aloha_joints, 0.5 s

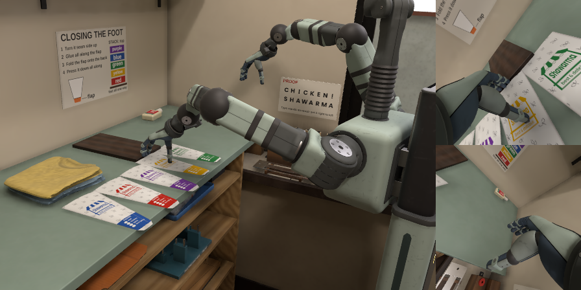R joints 156 -13 -24 78 -36 -38 23, 591 -193 1028, 0 0 -100, 100 0 0, 79, tips 13 -6 104, 18 86 105, 3 86 105, -10 86 102. L joints 117 29 60 80 59 14 -24, 652 227 816, 10 3 -99, -96 -27 -10, 74, tips 13 3 105, 18 -84 106, 3 -83 106, -11 -84 102. Torso joints 534. Base. Camera -282 1073 1331, 59 -73 -35, -77 -64 4
[2.037, 0.507, 1.041, 1.401, 1.034, 0.238, -0.425, 0.92, 0.013, 0.003, 0.105, 0.018, -0.084, 0.106, 0.003, -0.083, 0.106, -0.011, -0.084, 0.102, 2.726, -0.234, -0.425, 1.367, -0.629, -0.662, 0.403, 0.98, 0.013, -0.006, 0.104, 0.018, 0.086, 0.105, 0.003, 0.086, 0.105, -0.010, 0.086, 0.102, 0.534, 0.000, 0.000, 0.000]

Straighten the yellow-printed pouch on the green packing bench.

[2.059, 0.487, 1.051, 1.358, 1.079, 0.152, -0.444, 1.00, 0.014, 0.010, 0.103, 0.018, -0.084, 0.106, 0.003, -0.085, 0.106, -0.011, -0.085, 0.102, 2.728, -0.235, -0.425, 1.368, -0.630, -0.662, 0.403, 0.99, 0.013, -0.006, 0.104, 0.018, 0.086, 0.105, 0.003, 0.086, 0.105, -0.010, 0.086, 0.102, 0.534, 0.000, 0.000, -0.001]
